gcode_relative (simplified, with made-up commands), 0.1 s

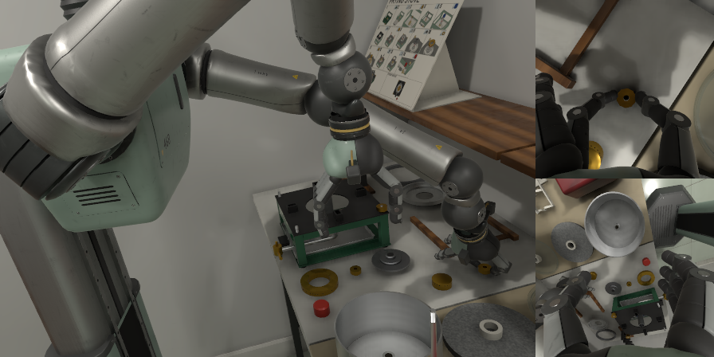R 409 -33 1093, 0 1 -100, -100 5 0, 99, tips 0 -59 145, 23 58 147, 0 58 147, -23 58 147. L 697 164 819, 34 37 -86, 67 -74 -6, 22, tips 0 23 144, 23 -96 135, 0 -16 146, -23 -97 134. Base. Camera 338 -659 1448, -9 92 -38, 99 3 -17

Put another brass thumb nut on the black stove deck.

T1 G91 G1 X0.0 Y0.0 Z0.0 A0.0 B0.0 C0.0 S99.6
T2 G91 G1 X0.0 Y0.0 Z0.0 A0.0 B0.0 C0.0 S6.9
T2 M100 (index) 0.0 2.1 0.8
T2 M100 (ring) 0.0 1.6 1.0
